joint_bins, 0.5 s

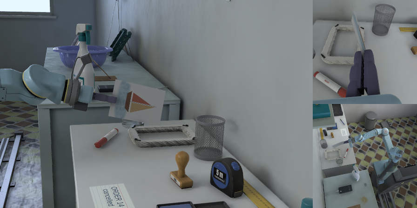R joints -5 61 90 99 67 -19 48, 379 581 942, 3 97 -22, 96 3 26, 1. Torso joints 282. Base. Camera 1372 442 1207, -93 24 -26, 25 97 3

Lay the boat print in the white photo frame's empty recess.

104 129 128 111 153 112 163 0 128 128 128 128
